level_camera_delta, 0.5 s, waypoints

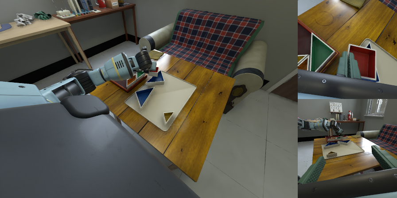R 414 247 -19, -48 7 87, 83 -27 48, 110. L 1 422 598, 13 72 68, 98 -1 -17, 3. Base. Head 40 52. Camera 1144, 0 79 62, 100 0 0

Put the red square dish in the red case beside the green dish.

R500500500 L332501550500466500498 B500500500
